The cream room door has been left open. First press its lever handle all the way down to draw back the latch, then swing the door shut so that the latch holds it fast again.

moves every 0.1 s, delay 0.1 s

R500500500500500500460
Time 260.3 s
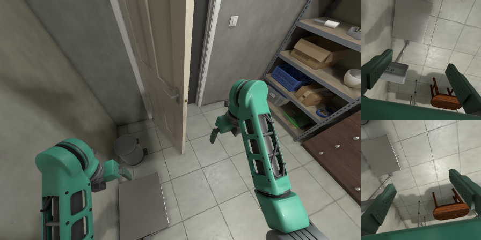C554 R547622319500600500595500531104e565594233 L436630275500600500595500531104e454600188

R499501498501500499460
R497502494502499498460
R494504486504497496500
R491506477507495493500
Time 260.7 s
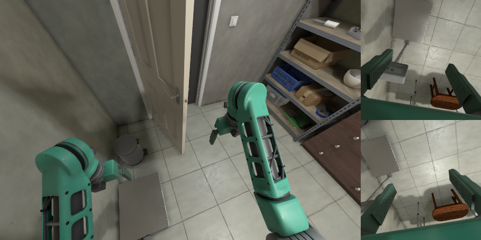C553 R546622317502600502595498532103e565595232 L436630275500600500595500531104e454600188

R488508469509494490460
R485509463511493488460
R484509461512493487461
R484509460512493486500
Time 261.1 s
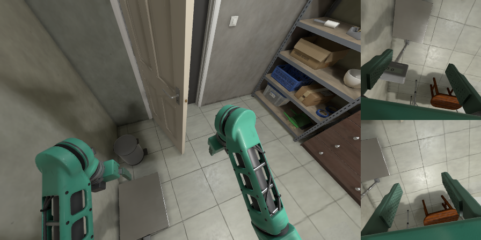C554 R541625305515598516590480539071e565603218 L436630275500600500595500531104e454599188

R484509460512493486500
R483509461511492487500
R483508461511492487500
R483508461512492487500e524507482
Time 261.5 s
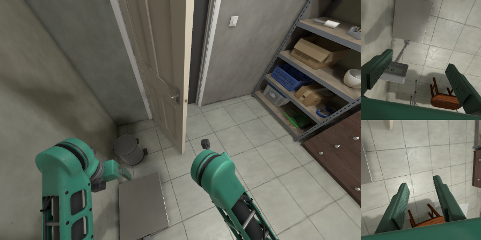C554 R534629289530589535580457542045e572610203 L436630275500600500595500531104e454599188

R484507463511493488500e523504490
R485507467510494489500
R488505475508496491500
R492504483505497494500
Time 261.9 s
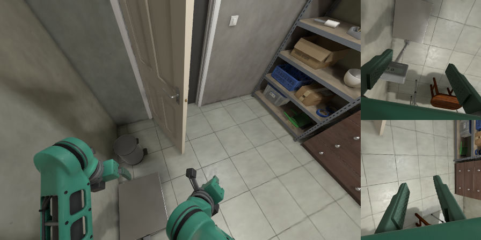C554 R528631274539576551567438541045e581611198 L436630275500600500595500531104e454599188

R495502491502498497500
R498501496
R499501499500500500500
hold
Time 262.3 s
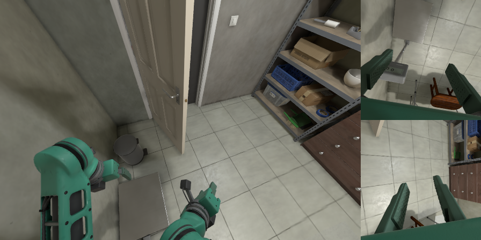C554 R526632271541573555564434540045e583610198 L436630275500600500595500531104e454599188

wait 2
B505499501
B512499502
R500499502 B521498503
B529497505
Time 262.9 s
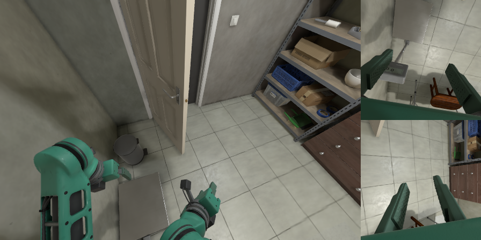C554 R526632271541573554564434540045e583610198 L436630275500600500595500531104e454599188

B536496506
B543495507
B550495508
B555494509
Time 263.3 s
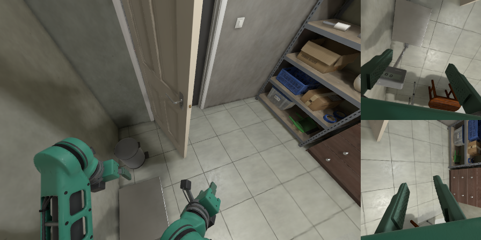C554 R526631271541573555564434540045e583610198 L436630275500600500595500531104e454599188

B560494510
B565493511
B568493511
B569493511
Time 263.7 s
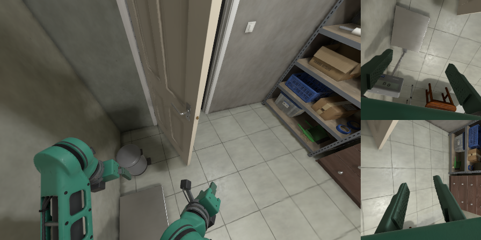C554 R527631271541573555564434540045e583610198 L436630275500600500595500531104e454599188

B571493511
B573492512
B571492512
B570493512
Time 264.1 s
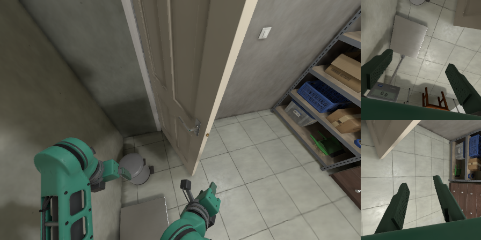C553 R526631271541573555564434540045e583610198 L436630275500600500595500531104e454599188

B567493511
B565493511
B560494510
B555494509
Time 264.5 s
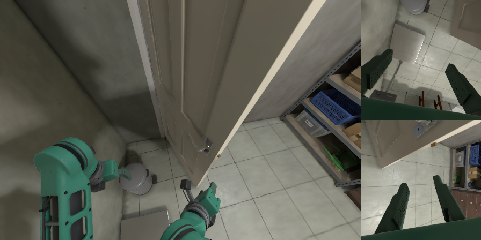C553 R526631271541573555564434540045e583610198 L436630275500600500595500531104e454599188

B549495508
B544495507
B537496506
B529497505
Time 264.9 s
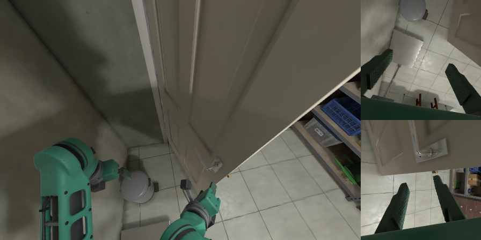C553 R526631271541573555564434540045e583610198 L436630275500600500595500531104e454599188

B520498503
B512498502
hold
hold
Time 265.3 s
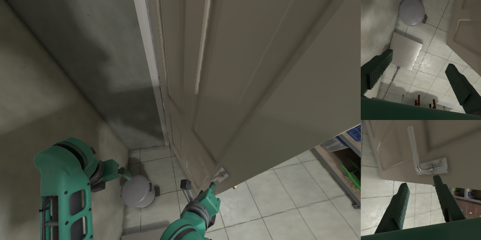C553 R526631271541573554564434540045e583610198 L436630275500600500595500531104e454599188

hold
hold
hold
R499503505
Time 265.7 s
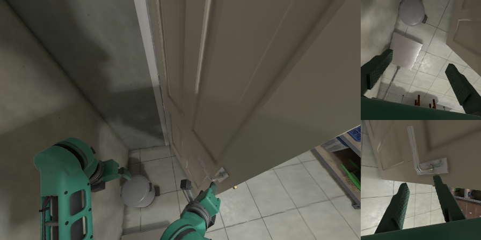C554 R526631271541573555564434540045e583610198 L436630275500600500595500531104e454599188

R499507511
R498514522
R498520531
R499525536
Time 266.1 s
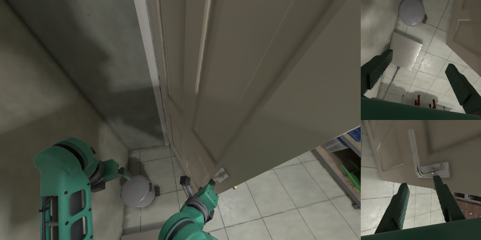C554 R526634275541573554564434540045e581613199 L436630275500600500595500531104e454599188

R500526536
R502526535
R503526534
R504523530
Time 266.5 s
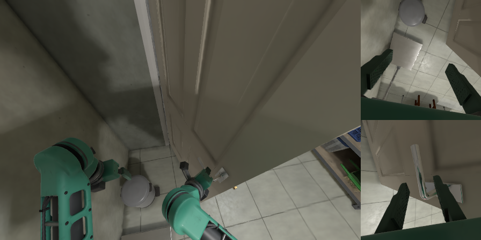C554 R526644289542573554564434540045e575619201 L436630275500600500595500531104e454599188

R504519523500500500479
R504514515
R503509509
hold
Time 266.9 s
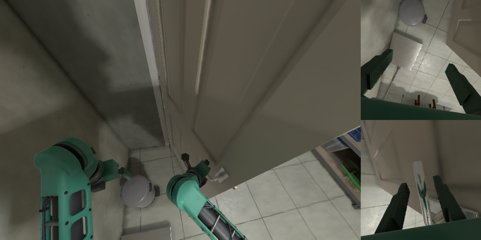C554 R528652299542573554564434540045e571622203 L436630275500600500595500531104e454599188

hold
hold
R500500500500499500473
hold
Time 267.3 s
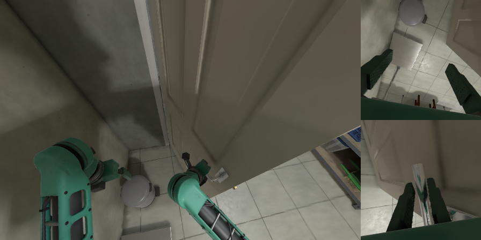C554 R528653300542573554564434540024e571622203 L436630275500600500595500531104e454599188

hold
hold
R500501499500500500500
hold
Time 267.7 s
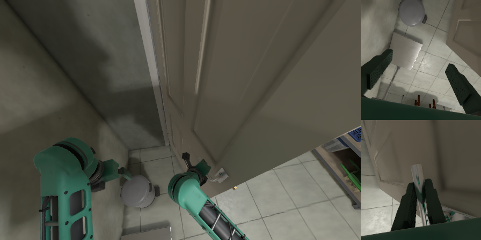C553 R528653300541573555564434540016e571622203 L436630275500600500595500531104e454599188

hold
hold
R500502499497498499500
R500505498494498498500
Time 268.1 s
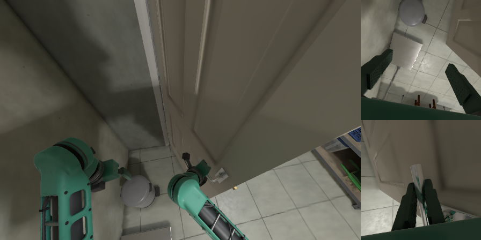C553 R528653300542572555565434538015e571622203 L436630275500600500595500531104e454599188

R500509497489498495500
R501513495484498492500
R502515494481498491500
R503515493479498491500
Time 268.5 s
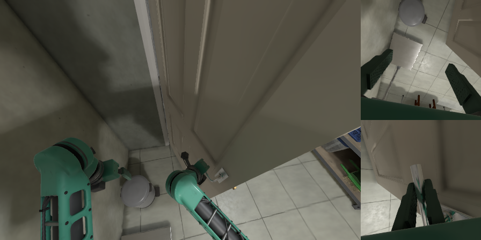C553 R528655300546575547561434545015e568621206 L436630275500600500595500531104e454599188

R504515492479498491500
R504515490479499491500
R504514489478499491500
R505514488478499491500
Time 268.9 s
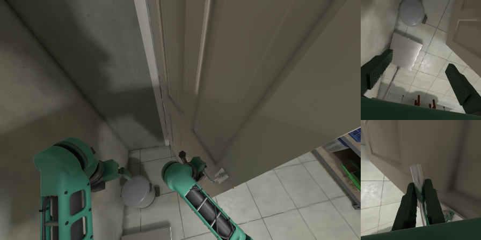C553 R530660297556577529552439560015e562618212 L436630275500600500595500531104e454599188

R506513487477499491500
R506513486477500491500
R506511487479500493500
R505508489484500495500
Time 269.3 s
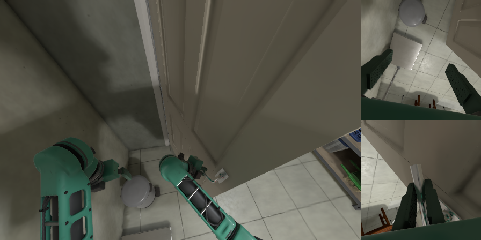C553 R532665294567574511544449573015e556613219 L436630275500600500595500531104e454599188

R504506491488500497500
hold
hold
hold
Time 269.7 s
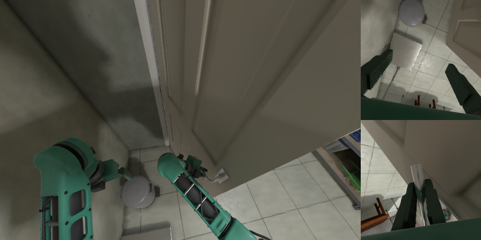C553 R532665293570571505542452577016e553610221 L436630275500600500595500531104e454599188

R504508490489500499500
R506509489486500498500
R509509490487500498500
R514510493489499499500
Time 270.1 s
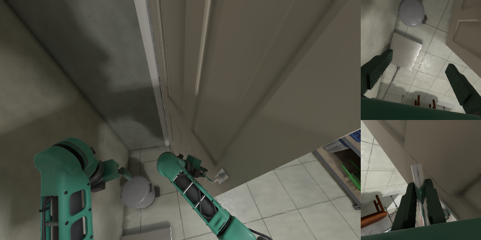C553 R532665292572570502541455579017e553609222 L436630275500600500595500531104e455599187

R523510498491497499500
R533510503491495499500
R543510510491493499500
R551510515491491499500
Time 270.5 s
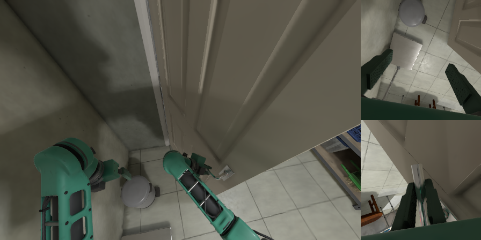C553 R540665296572569505537455581017e555610221 L436630275500600500595500531104e455599188

R554510519491491499500
R553510521491491499500
R550510521491491499500
R549510522491491498500
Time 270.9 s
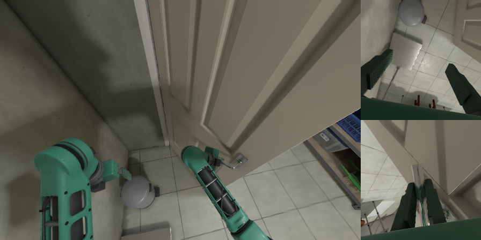C553 R558665308571569514526455586017e562616218 L436630275500600500595500531104e454599188

R548510524492491498500
R547510525492491498500
R545510527492491498500
R544510528492491498500
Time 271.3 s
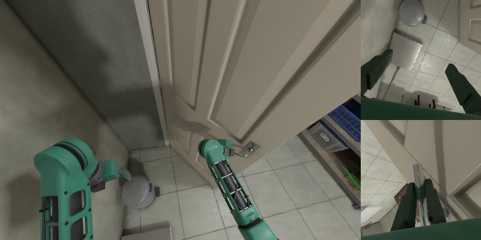C553 R575665321569569524515455588017e565619217 L436630275500600500595500531104e454599188

R543510529492491498500
R542510530492491497500
R540510532492491497500
R539510533492491497500
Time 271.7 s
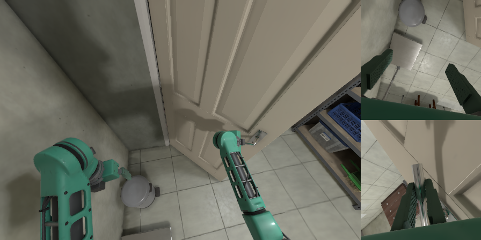C553 R590665337565569532503455589017e567619222 L436630275500600500595500531104e454599188

R538510534492491497500
R536510535492492497500
R535510536492492496500
R533510536493491496500
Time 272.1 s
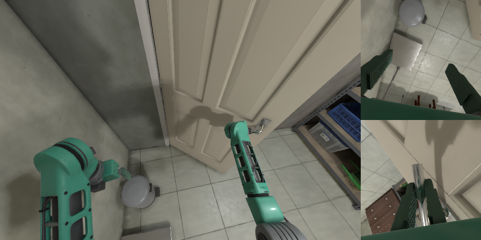C553 R603665355561569540492456589017e569618233 L436630275500600500595500531104e454599188

R532510538493491496500
R531510538493491496500
R529510539493491496500
R527510538494491496500
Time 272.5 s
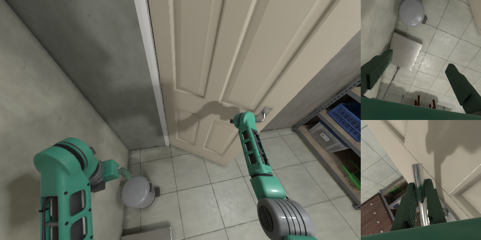C553 R614665374556568547480456587017e573613248 L436630275500600500595500531104e455599188

R523510532494492496500
R519510523494494496500
R513511511494496496500
R510511503e504476521
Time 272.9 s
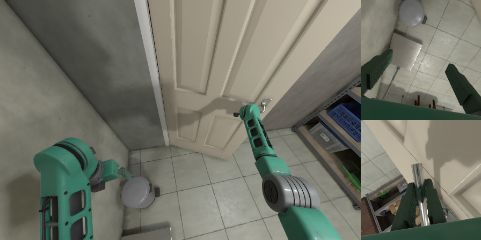C553 R620665390551568553471456585017e578603263 L436629275500600500595500531104e455599187

R508511496
hold
hold
hold
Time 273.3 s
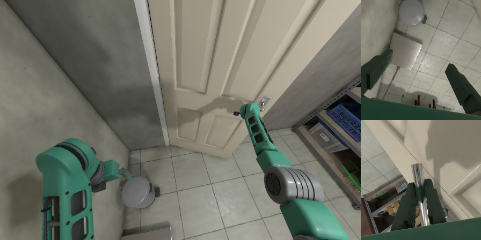C553 R621666392550568553470456584017e579599267 L436631275500600500595500531104e455600187

hold
hold
R507511489
R508511488 B501498501
R508511486 B502497502
